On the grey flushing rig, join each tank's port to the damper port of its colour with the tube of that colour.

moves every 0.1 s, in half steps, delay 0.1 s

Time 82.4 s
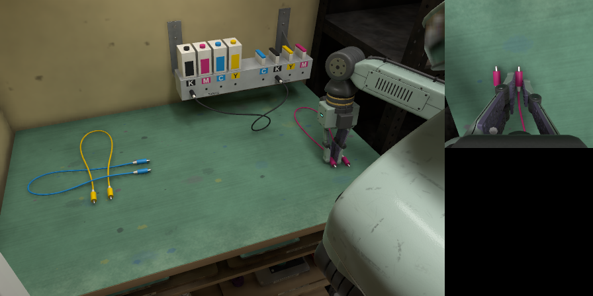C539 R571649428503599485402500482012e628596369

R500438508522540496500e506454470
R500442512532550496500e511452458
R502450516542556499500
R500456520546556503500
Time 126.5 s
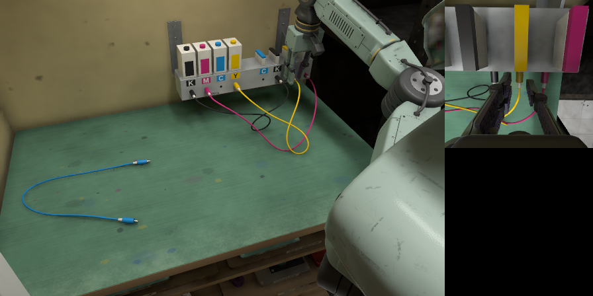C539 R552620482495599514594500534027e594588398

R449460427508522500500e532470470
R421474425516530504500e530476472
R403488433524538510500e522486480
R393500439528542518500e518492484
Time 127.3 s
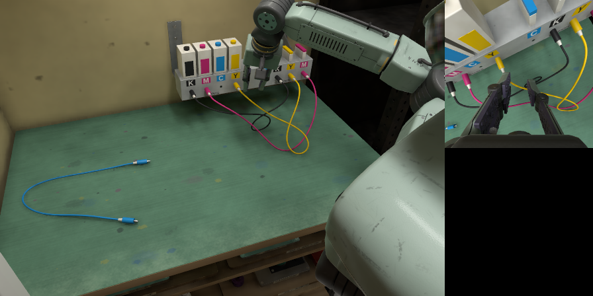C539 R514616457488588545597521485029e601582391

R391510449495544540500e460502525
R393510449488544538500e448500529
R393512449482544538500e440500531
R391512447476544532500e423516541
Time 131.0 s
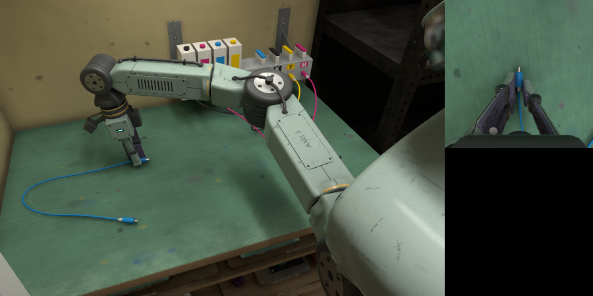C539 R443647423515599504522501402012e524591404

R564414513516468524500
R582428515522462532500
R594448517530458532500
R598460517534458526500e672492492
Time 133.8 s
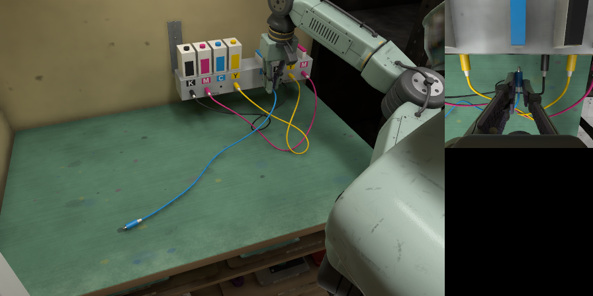C539 R533622472495599514594500534012e592590399

R490500520
R494500516
R496500516
R494500516
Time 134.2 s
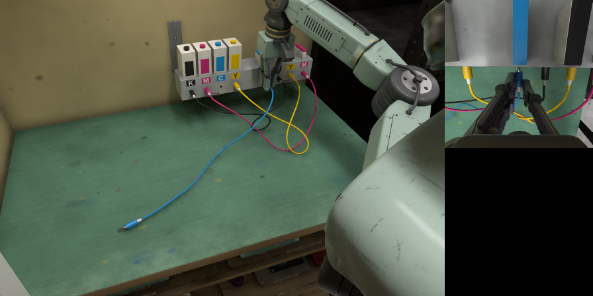C539 R532622476495599513594500535012e588590401

R494500516
R494502518
R494502516
hold
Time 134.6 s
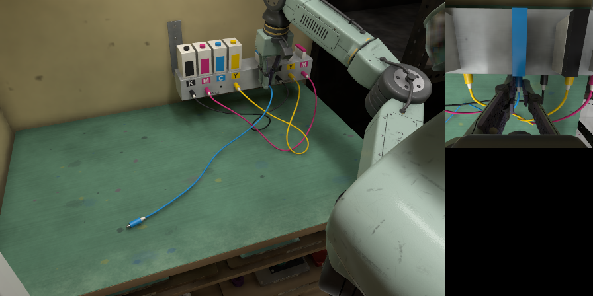C539 R531622478496599511594500535012e585590403

R498502502
R502502496
R502502494
R502500494500500500500
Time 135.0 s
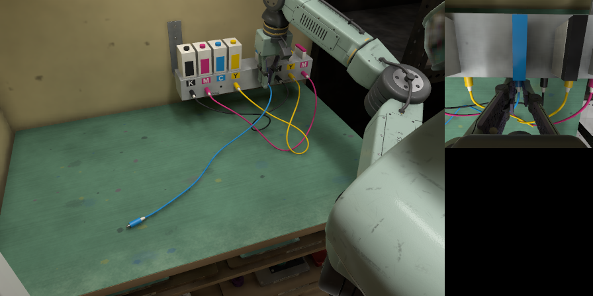C539 R531622478495599514594500535012e586590402

hold
hold
R502500496498500500514
hold
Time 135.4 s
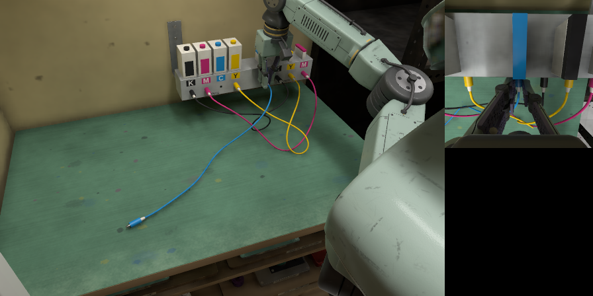C539 R531622478495599514594500535012e587590402

hold
hold
hold
hold
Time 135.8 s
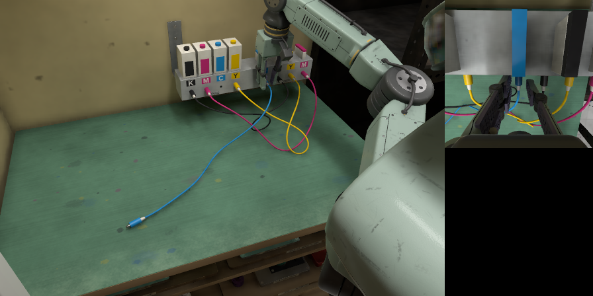C539 R531622478495599513594500535026e587590402

R502488486
R504474470500498500500e518480486
R493462440502490498503e532476476
R473462414508478498500e540480475
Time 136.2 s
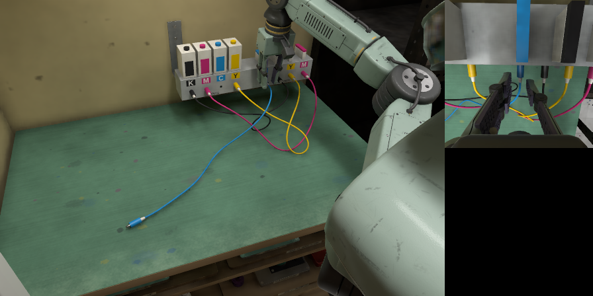C539 R531618471495599514593499537026e590587399

R451474399516466498500e546488473
R439488399524460498500e544496475
R431498401532456498500e538502478
R429504409534454498500e528506484
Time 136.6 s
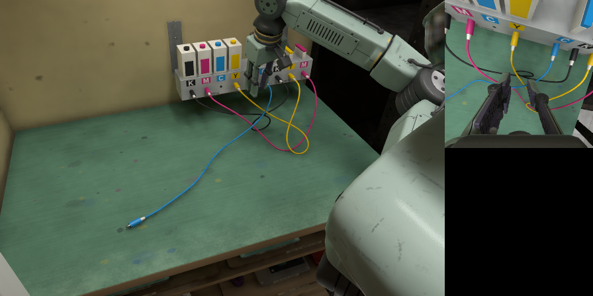C539 R518614451492595530579488560029e600586394

R425510411530450498500e516506492
R423510411526446496500e502506502
R423510411520446492500e488502510
R421512409514444490500e470500518
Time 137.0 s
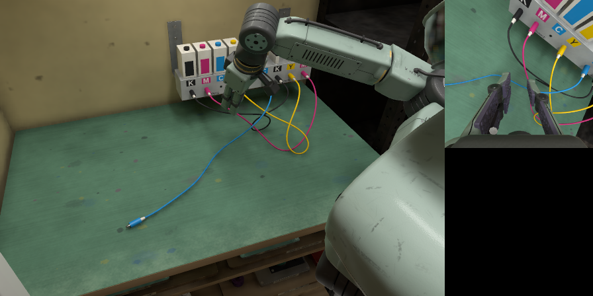C539 R503616432481588543552471581029e600586393

R421512409508444488500e460498523
R423512407504442486500e450494525
R425512407500444486500e442494527
R425512409496444486500e430498529
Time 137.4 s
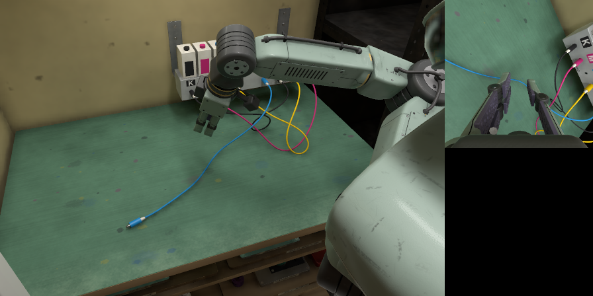C539 R486619413473589538513465593029e590585399

R425512409486444482500e416498531
R429514411478446480500e404504531
R429518411472450478500e396508529
R433524413470452478500e390514525
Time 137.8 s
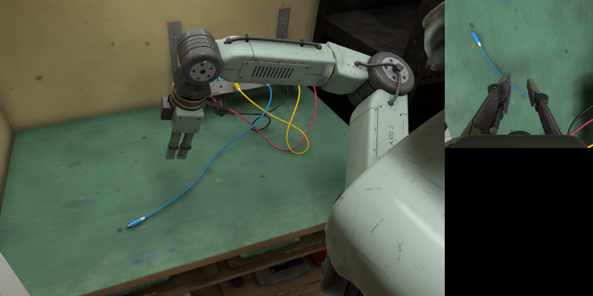C539 R470622394476596515472479594029e571585405

R431536413472452480500e390524521
R433548417476456484500e394532515
R447562433484468490500e418538509
R465570454492480496500e450538507
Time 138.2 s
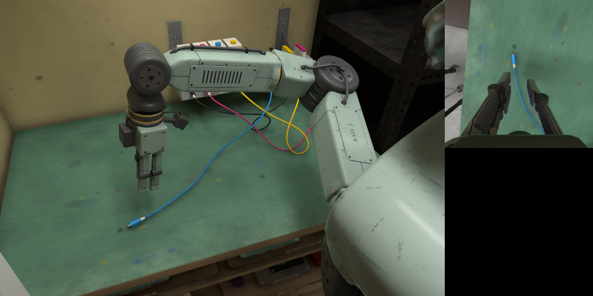C539 R457631378488599492443499582029e549590409

R482562476498490500500
R494542492
R500520500
hold
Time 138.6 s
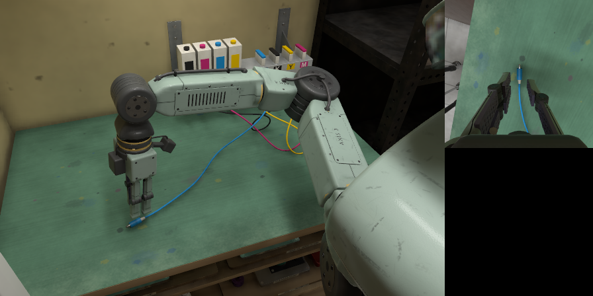C539 R454641375488599491439500579029e546596410

R500500500500500502500
hold
R500504500
R500526502
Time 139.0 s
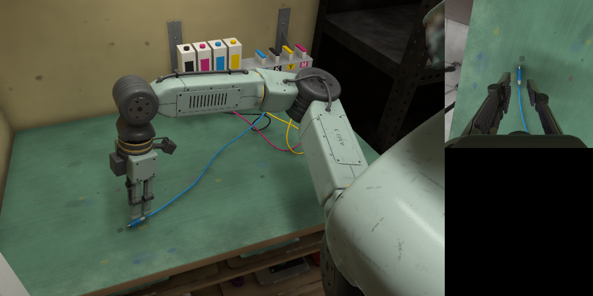C539 R454641375487599491439500579029e546596410

R500548502500500500496
R500552502e504522504
R500542502500500500494e502514502
R500526500
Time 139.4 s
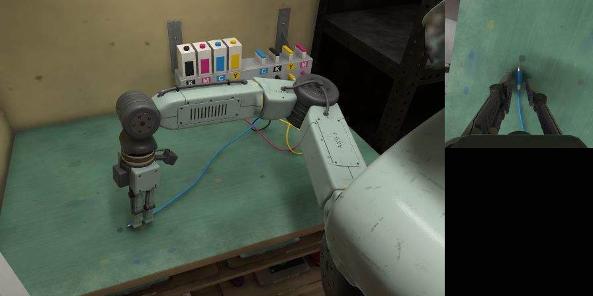C539 R454651375488599491439500579022e546600411

R500514500500500500478
hold
hold
hold
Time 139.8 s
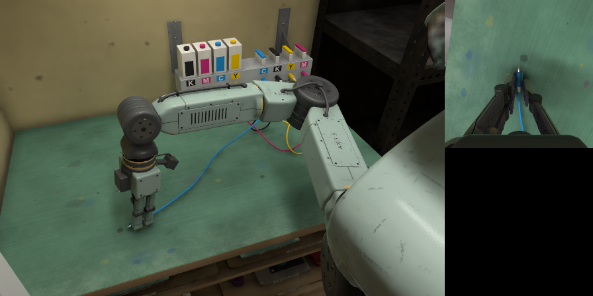C539 R455652375488599490439500579012e546601411

hold
hold
hold
hold
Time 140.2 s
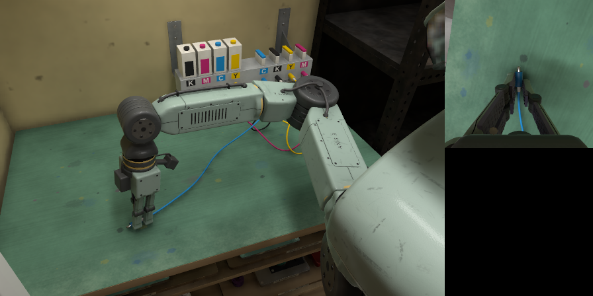C539 R455652375488599490439501579012e546601411

R498488502
R500466504502504502500
R510434514506516504500
R522412528510530506500e538442490
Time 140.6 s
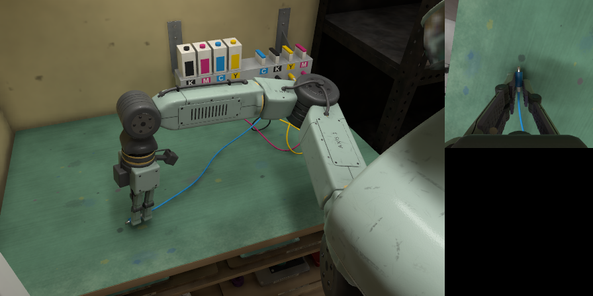C539 R455645376486599493443498582012e548598410

R535412544516540514500e568436487
R547428559522548522500e592444483
R555446569526552526500
R557460571524554526500
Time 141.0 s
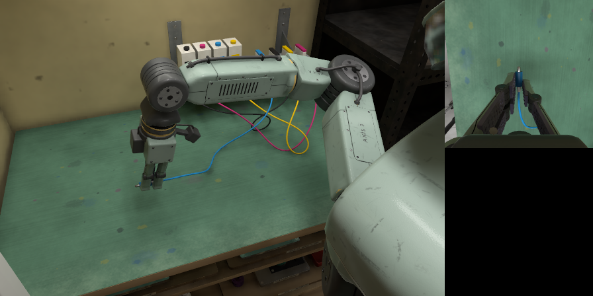C539 R465629387473595514475479594012e566586407

R559468573516556524500
R563472577510558522500e590490473
R565478579502558518500e580492471
R567482579494560514500e568496473
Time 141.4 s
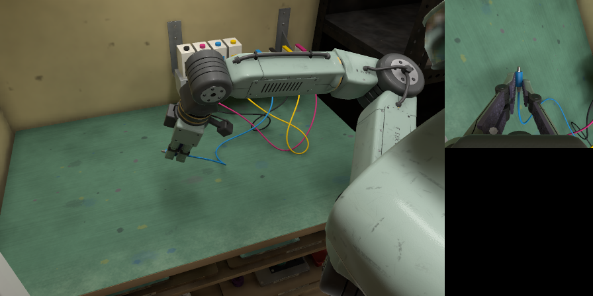C539 R478623403468588534519470594012e584584401

R567486581490560514500e560502475
R565488581488560512500
R561490583482560508500
R557492583474558502500
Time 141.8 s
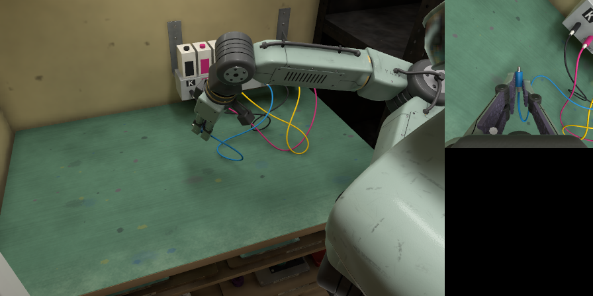C539 R492620420476590537559483579012e594585396

R555494589468556498500e498492498
R547496589468552496500e482486504
R537498596470550494500e466490514
R527502602474546496500e452496521
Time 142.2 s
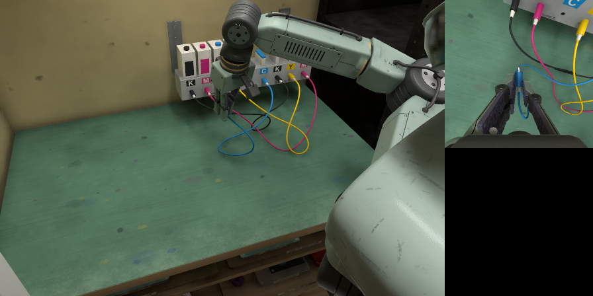C539 R503619439490597521585497552012e591584398

R509510602484536498500e446502523
R493514594494526498500e444506523
R485512566500512498500e456506517
R485508540e474504510
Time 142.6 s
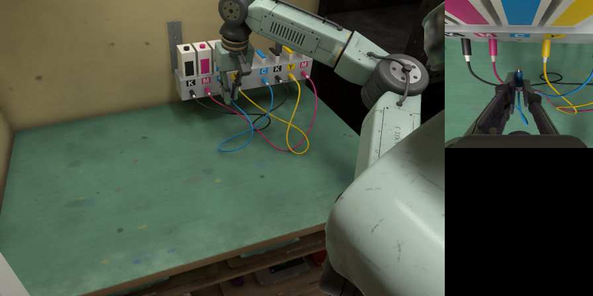C539 R503622458495599514594500534012e580585403

R492504518
R496502506
hold
hold
hold
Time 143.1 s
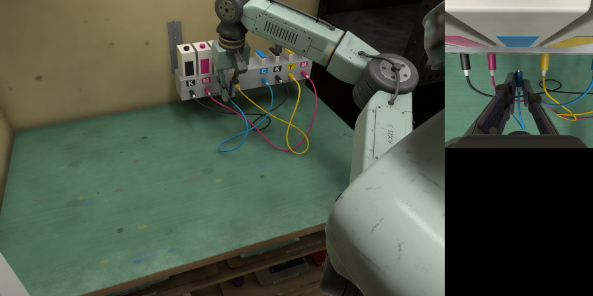C539 R502622460495599515594500534012e578585403

hold
R494500510498500500500
R490500520
R490500522
R494500518
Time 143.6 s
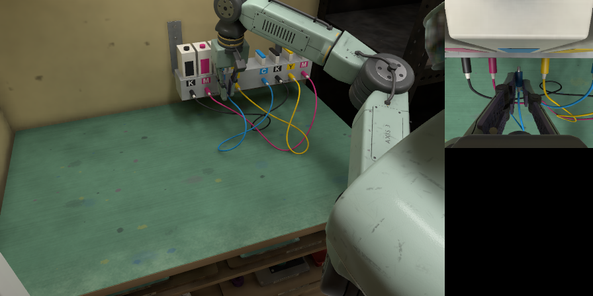C539 R501622463495599514594500534012e575586404

R494500514500500500500
R494500514
R494500516
R494500518
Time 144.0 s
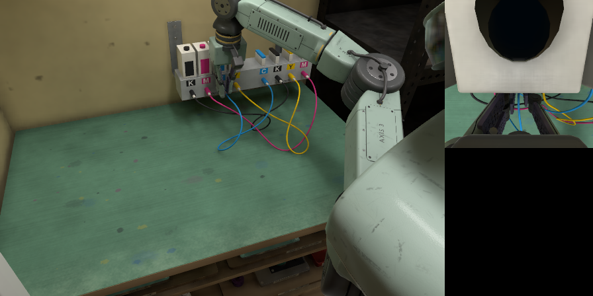C539 R500622465495599513594500534012e572586405

R494500516
R496502512
R500502500
R502500494
